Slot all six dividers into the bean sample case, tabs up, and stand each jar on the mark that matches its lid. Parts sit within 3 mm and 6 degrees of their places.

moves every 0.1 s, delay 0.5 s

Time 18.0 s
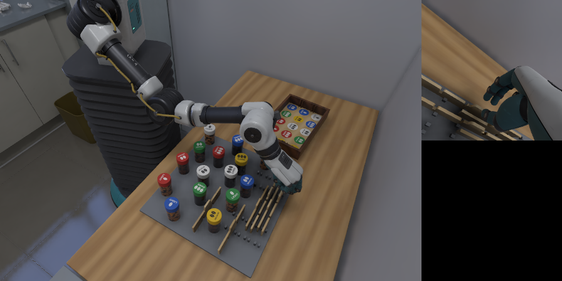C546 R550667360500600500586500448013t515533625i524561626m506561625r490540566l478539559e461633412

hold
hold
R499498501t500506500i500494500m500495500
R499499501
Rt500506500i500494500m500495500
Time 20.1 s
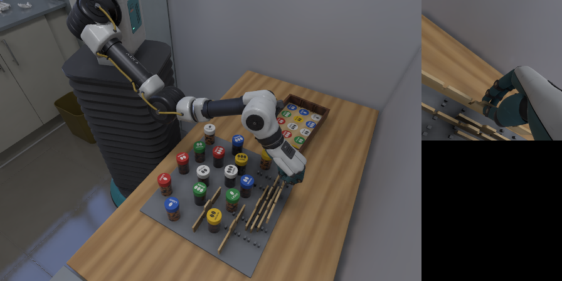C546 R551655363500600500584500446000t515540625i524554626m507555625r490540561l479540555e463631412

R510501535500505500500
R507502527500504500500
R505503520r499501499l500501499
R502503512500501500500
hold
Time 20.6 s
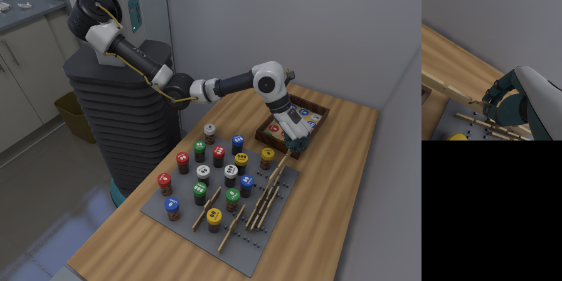C546 R558650387500600500577500436000t515540625i524554626m507556625r490541558l478541552e471632430

hold
hold
B500501500
B503509503
B507523509
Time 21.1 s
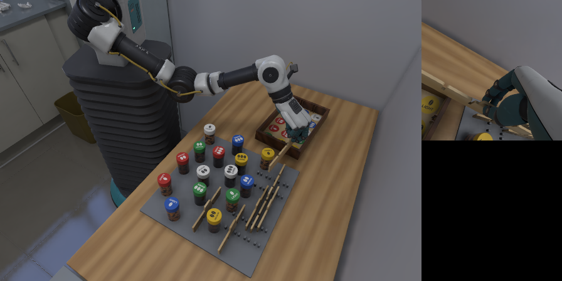C546 R561652397500600500574500433000t515540625i524554626m507556625r490542556l478542551e473632439

B511538515
B514548519
B515554520
B515552519
B512543516
R496498494 B509530512
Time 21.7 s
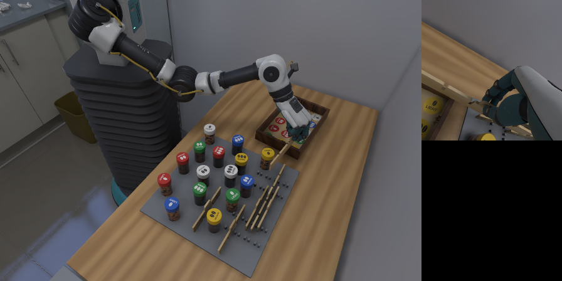C546 R563652401500600500575500434000t515540625i524554626m507556625r490542556l478542551e475632444

B504514506
hold
hold
hold
hold
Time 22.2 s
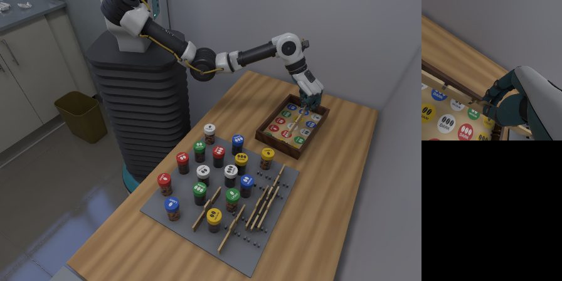C546 R583652438500600499579500439000t515540625i524554626m507556625r490542556l478542551e490632472

hold
hold
Rt503513496r500501499
hold
hold
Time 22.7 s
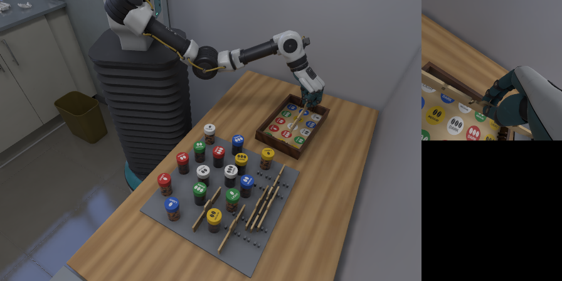C546 R584652440500600500580500440000t515540625i524554626m507556625r490542556l478542551e492632475

hold
R499507502499502500500
R500516502499503500500
R500523502499503500500
R500521501
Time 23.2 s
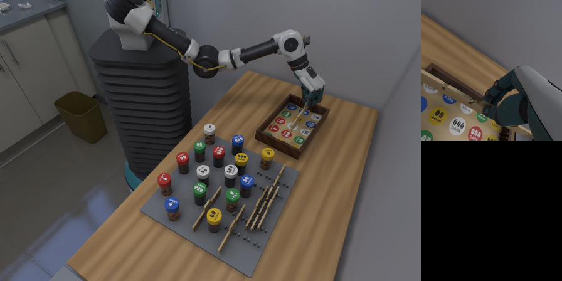C546 R584652441500600500580500440000t515540625i524554626m507556625r490543556l478542551e492632476

R499517501
R499512501
R499506501
hold
hold
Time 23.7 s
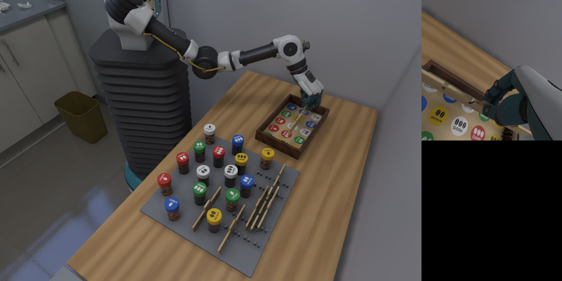C546 R585658441500600499578500437000t515540625i524555626m507556625r490543556l478542551e491633476

hold
R499499501500501500500
R499501500499501500500
R499503500499501500500
R499504501
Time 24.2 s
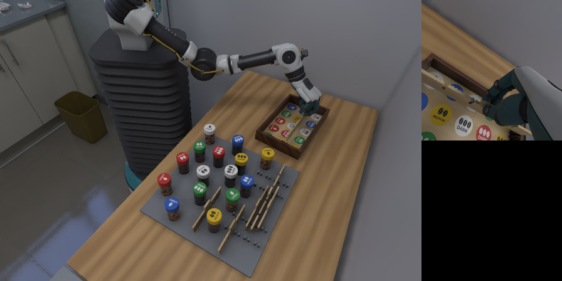C546 R585664441500600499578499437000t515540625i524555626m507556625r490543556l478542551e490635476

R499504501
R499504501
R499504501t503513495i499493498m499495498
R499504501
R499504501
R499504501
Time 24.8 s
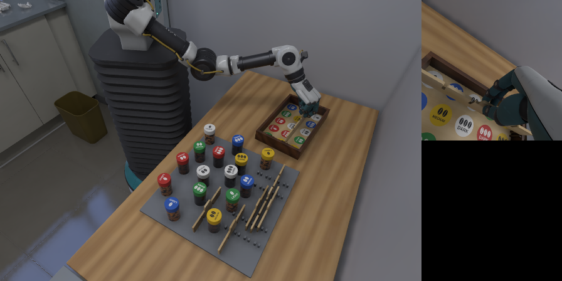C546 R585666441500600498577499436000t515540625i524555626m507556625r490543556l478542551e490635477

R499504501
R499504501
R499504501
R499504501
R499504501
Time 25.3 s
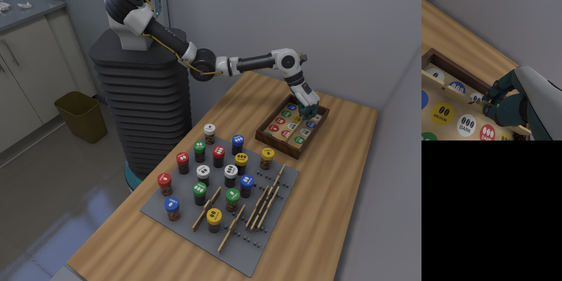C546 R585669441500600498577499436000t516540625i525555626m506556625r490543556l478542551e489635477

R499504501
R499504501
R499504501
R499503501
hold
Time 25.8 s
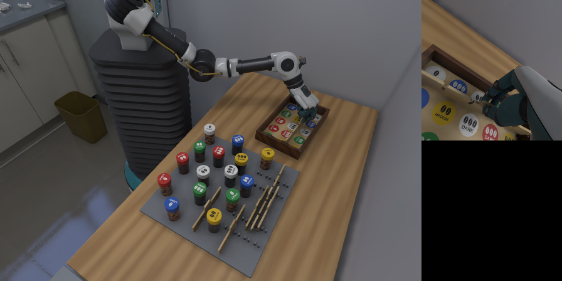C546 R585672441500600498577499436000t516540625i525555626m506556625r490543556l478542551e489636477

hold
hold
Rt501506498i499496499m500497499
R499497501t500501500i500499500m500499500
Rt500498500i500502500m500502500
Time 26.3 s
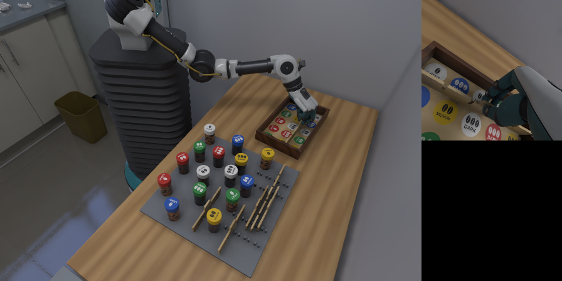C546 R585674441500600498577499436000t516540625i525555626m506556625r490543556l478542551e488636477

R499496501t500496500i500505500m500504500
R498487499t500494499i499509499m500507499r500499502l500499501
R496477495i499506499m500505500r501497503l501498505
R491471485500499500500t500497500i499502499m500501500r500498506l500499503
R484472473500498500500r500499504l501498505
R477477459500497500500l500500503
R472483449500497500500i500499500r500500502l500500503
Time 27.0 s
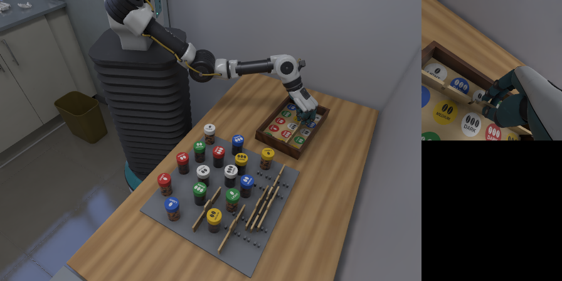C546 R585674441500600498577499436005t515537625i525557627m506558626r490543556l478542551e488636477

R468489442501497500500r500500502l500500502
R467494441501497500500r500500502
R467496440500497500500r500500502
R467497440500497500500r500500502l501500501
R467497440500497500500r500500502
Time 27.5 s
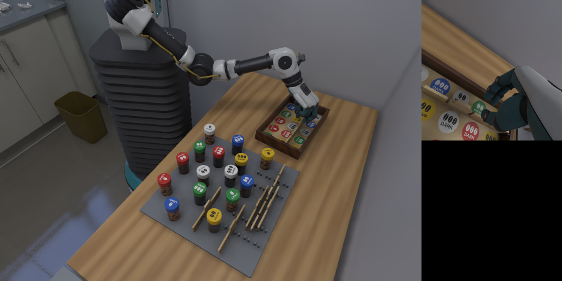C546 R579663432500600498578499438014t515532625i524562625m506561625r490541561l478540556e486638470

R467498441500497500500r500500502
R469498445500497500500l500499501
R471499449500497500500
R474499454500497500500
R477500460
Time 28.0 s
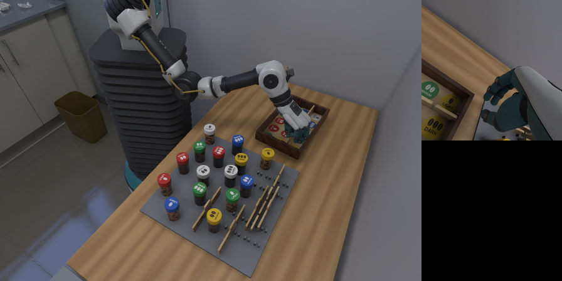C546 R564661402500600499581499442013t515533625i524561625m506561625r490540564l478540558e474640446

R481501466500498500500
R484502472
R488504479500499500500
R491505485
R495504493
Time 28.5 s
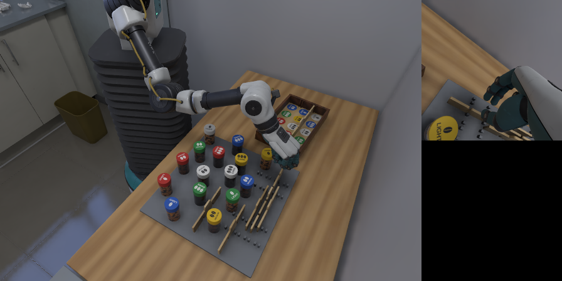C546 R549661376500600499584500446013t515533625i524561625m506561625r490540566l478539560e460634425

hold
R498498501
hold
hold
R499506501
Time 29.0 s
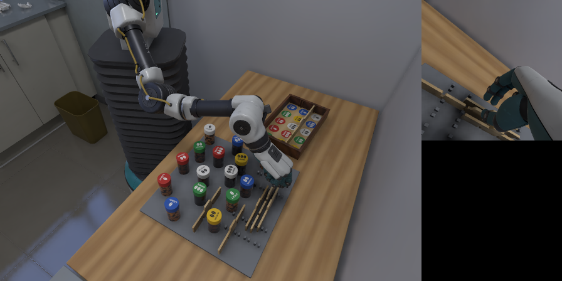C546 R543664363500600500586500448013t515533625i524561625m506561625r490540566l478539560e455630418

R499514501
R499519501
R499517501
R499514502
R499511502
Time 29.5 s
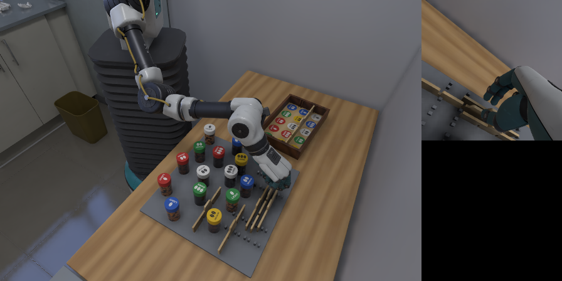C546 R542664362500600500586500448013t515533625i524561625m506561625r490540566l478539560e455630418

hold
hold
R499498501
hold
hold
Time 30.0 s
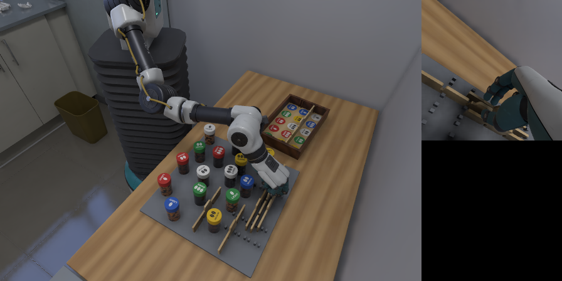C546 R542672361500600500586500448013t515533625i524561625m506561625r490540566l478539560e455632420

Rt500506500i500495500m500495500
R499499501
Rt500506500i500494500m500495500
Rt500505500i500494500m500495500
R499498502t500501500i500494500m500495500
Rt500504499i499498499m500499499
Rt501509497i499498498m500498498r500500498l501501498
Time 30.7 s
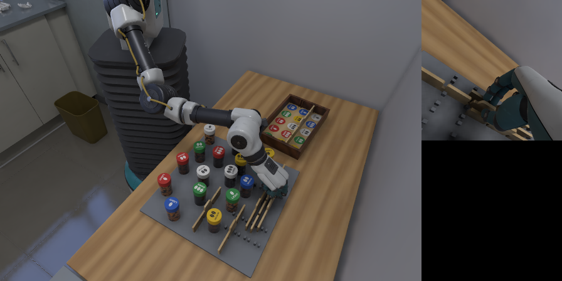C546 R542674361500600500585500448009t515535625i524559626m506559626r490540566l478539560e456632420

R499497501t501515494i499497497m500497497r500500497
R499488501i499495498l501500497
R499476501t501512496i498493498m499494498r500500497l501500497
R499463501r500500497
R500456503m499493497r500500497l500500498
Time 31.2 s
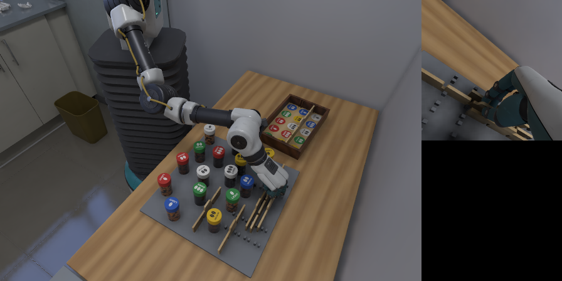C546 R542674361500600500585500448002t515537625i524554626m506554626r490540566l478539560e456632421

R503451512m500494497r500500497l500500498
R506452523
R513465541500501500500r500501497l500501498
R518482555501502500500
R521494564501502500500
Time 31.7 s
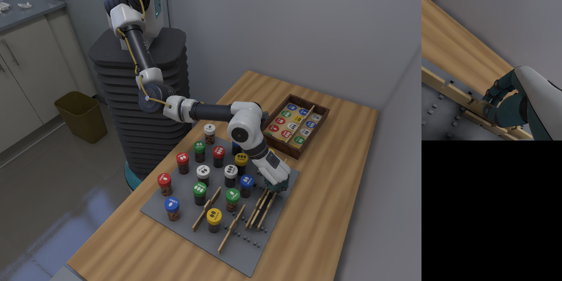C546 R542666361500600500585500448001t515539624i524555626m506555626r490540562l479540556e455631419

R522497566500502500500r500501498l500501498
R522498565500502500500
R522498565500503500500
R521498564r499501499
R522499565500502500500
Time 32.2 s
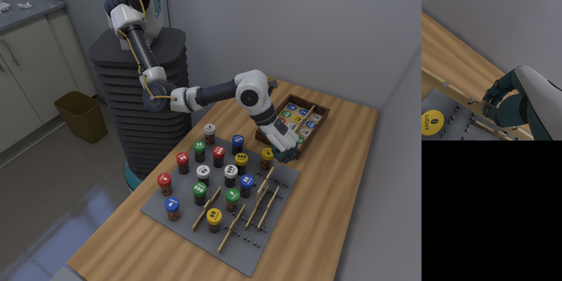C546 R548650378500600500585500447000t515539624i523555626m506555625r490541558l479540553e458631421

R521499563500502500500
R521499562500502500500
R519501559500502500500
R517504554500502500500
R515507547
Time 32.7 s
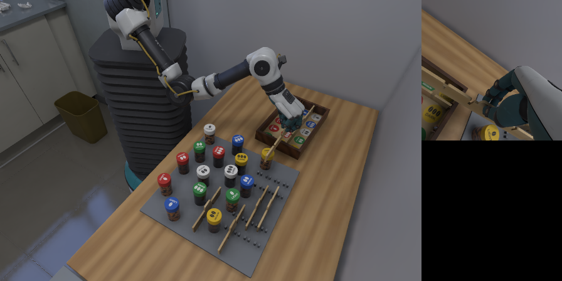C546 R559650409500600500583500443000t515539624i523555626m506555625r490542556l478541551e472641444

R513510539500501500500
R510513531
R507516524500501500500
R504517516
R502515509
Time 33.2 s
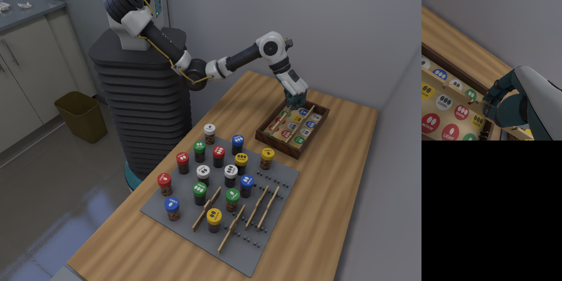C546 R569651437500600500580500441000t515539624i523555626m506555625r490542556l478541551e482642470

R500510503
hold
hold
hold
R499503501497499496500
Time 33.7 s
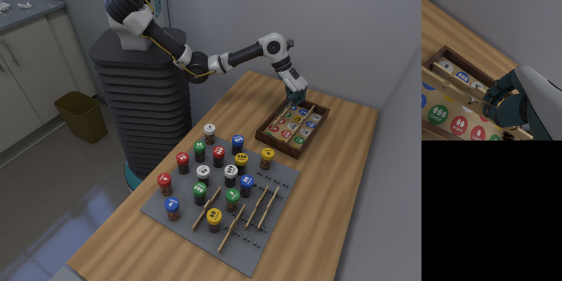C546 R573659449500600500580500440000t515539624i523555626m506555625r490542556l478541551e483642482

R498507502495499493500
R498507502
hold
hold
hold
R499498501
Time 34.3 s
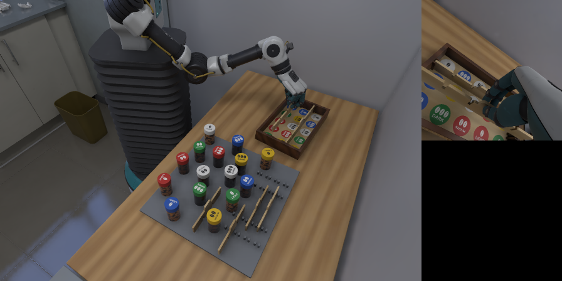C546 R574661449502600499580498440000t515539624i523555626m506555625r490542556l478541551e482643483

hold
R499500501499500499500
R499503501
R499505501
R499504501
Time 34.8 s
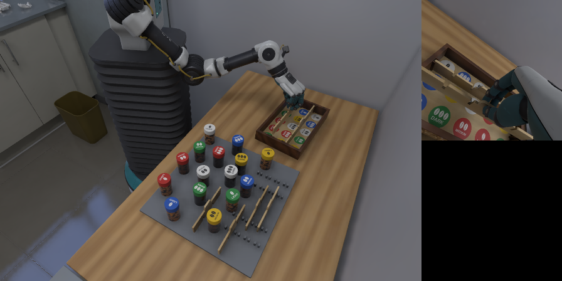C546 R574664449506600495580493440000t515539624i523555626m506555625r490542556l478541551e479646484

R499504501
R499504501
R499504501
R499504501
R499504501
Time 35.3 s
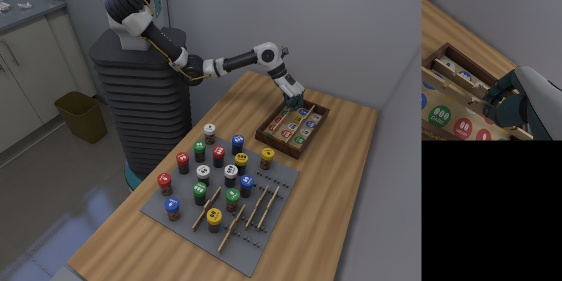C546 R574665449507600495580491440000t515539624i523555626m506555625r490542556l478541551e478646485

R499504501
R499504501
R499504501
R499504501
R499504501
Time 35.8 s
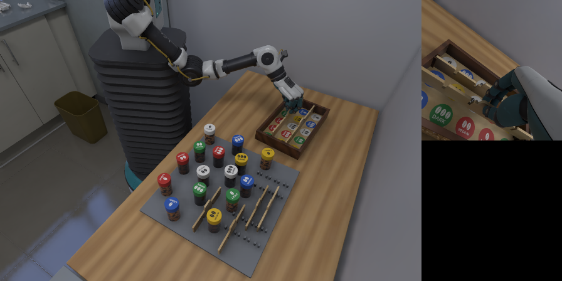C546 R574668449507600495580491440000t515539624i523555626m506555625r490542556l478541551e477647484

R499504501
R499504501
R500504501
R499504501
hold
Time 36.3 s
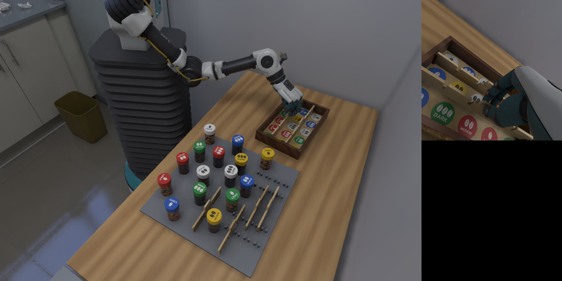C546 R573671449507600495580491440000t515539624i523555626m506555625r490542556l478541551e476648484

hold
hold
Rt501509497i499495498m500496498r500501500
R500497501t500503499i500498499m500499499
Rt500499500i500501500m500501500r500499500
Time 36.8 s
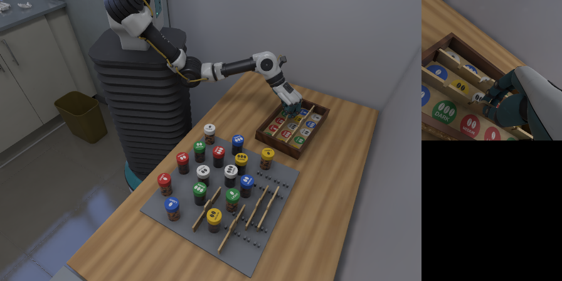C546 R573674449507600495580491440000t515539624i523555626m506555625r490542556l478541551e475648484

R499496501t500497500i500503500m500503500r500499500
R498488499t500495500i500505500m500505500
R497477495t500494500i500506500m500505500r500499504l500500503
R494471483500499500500t500496500i500504500r500499503l500499503
R489472471500499501500i500501500m500501500r500499507l501498506
R485478456500499501500l500499503
R481483446501498501500r500500503l500500503
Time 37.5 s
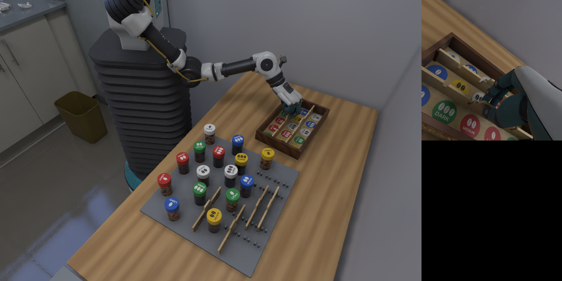C546 R574674449507600495580491440004t515537625i524556626m507556626r490542556l478541551e475648484

R479490439501498502500r500500502l500500502
R478493437501498502500r500500502
R478495436
R476496434501498501500r500500502l501500501
R477498435501498501500
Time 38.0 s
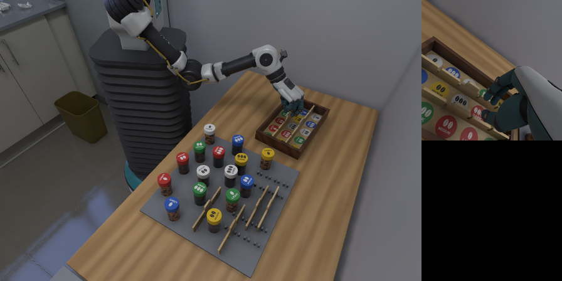C546 R570663439506600495581492441014t515532625i524561626m507561625r490540562l478540556e476647476

R477498435501498501500
R478498436500498501500l500500501
R478497437500498501500
R479498441
R480498445501499501500
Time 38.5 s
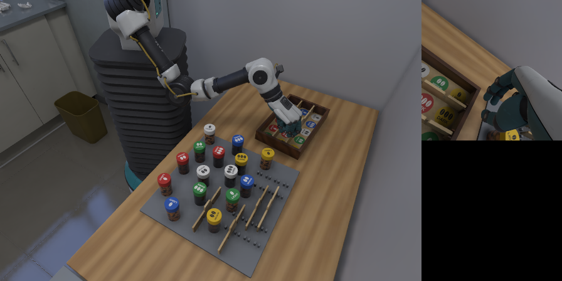C546 R560661408504600497583495444014t515532625i524561626m507561625r490540565l478539558e468646447

R483499451
R485499457500499500500
R487501464500499500500
R488503470500499501500
R491504477
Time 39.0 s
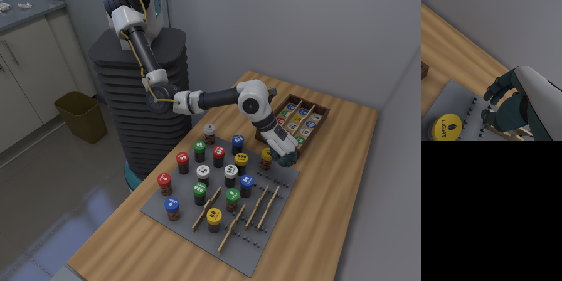C546 R549661377502600498585498447014t515532625i524561626m507561625r490540566l478539560e458635425

R494505485
R496503493
hold
hold
R499498502
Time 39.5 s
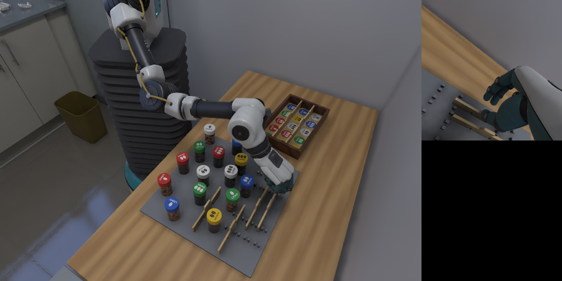C546 R542662356500600500585500448014t515532625i524561626m507561625r490540566l478539560e458626417

hold
R499503502
R499510501
R499518501500501500500
R499520501
R499517501
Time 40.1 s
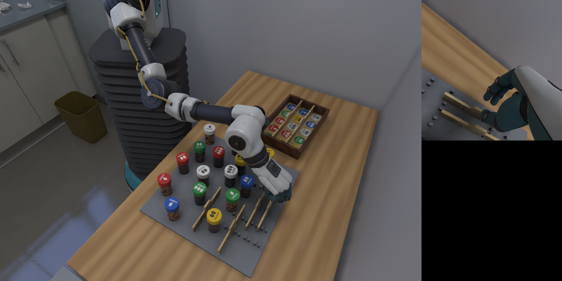C546 R540664352500600500586500448014t515532625i524561626m507561625r490540566l478539560e459625416

R498513501
R499508502
R499503502
hold
hold
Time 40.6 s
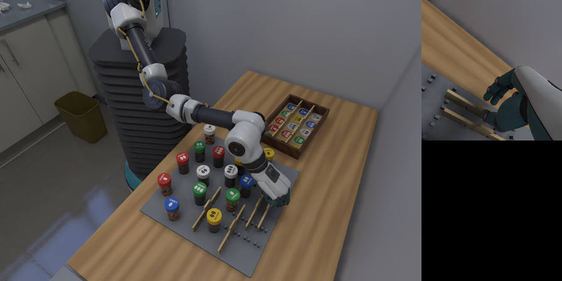C546 R540671352500600500585500447014t515532625i524561626m507561625r490540566l478539560e460626418

hold
Rt500506500i500494500m500495500
R498499501
Rt500506500i500493500m500494500
Rt500505500i500493500m500494500
Rt500501500i500498500m500494500
R499498502t500505498i499497498m500498498r500500499
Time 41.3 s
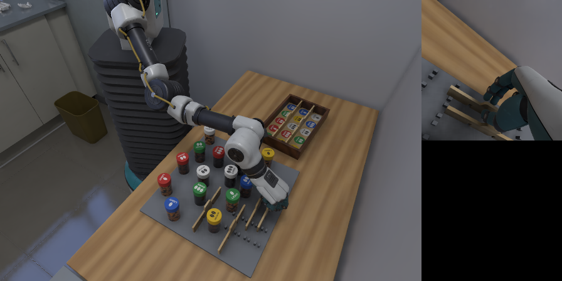C546 R540675352500600500585500447014t515532625i524561626m507561625r490540566l478539560e461627419

Rt501511496i498496498m499498498r500500497l500500498
R499496502t501515495i499495498m499497497l501500497
R499486502t501513496r500500497
R499474502i499493497m500494497r500500497l501501497
R500461506500498500500r500500497
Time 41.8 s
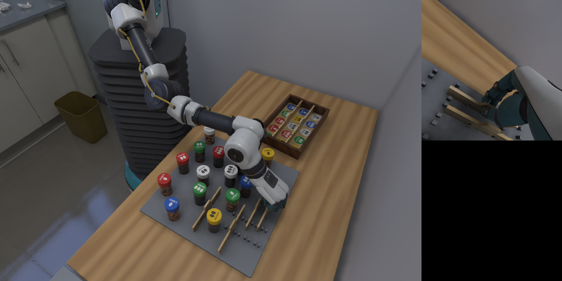C546 R540675351500600500585500447002t515537625i524554626m507554626r490540566l478539560e461627419

R503455513500494500500r500500497l500500498
R509456528500487500500r500500497l500500498
R515462544500480500500
R519474557500474500500t502512496i498494498m499494497r500501497l500501498
R521486563500471500500
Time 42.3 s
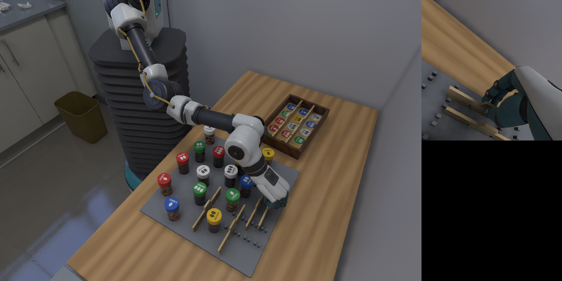C546 R540671352500600500585500447000t515539624i524554626m506555625r490540562l479540556e460626418

R523495566501469500500
R524498567501469500500r500501499l500501498
R524498566501469500500
R523498566500469500500
R523498565500469500500r499501499
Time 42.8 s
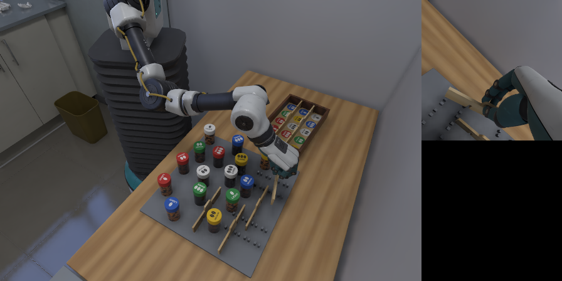C546 R546653366500600499595500469000t515539624i524554625m507555625r490540558l479541553e458625416

R522498565500469500500
R522499563501471500500
R520500558500473500500
R518501552500476500500
R516502547500478500500
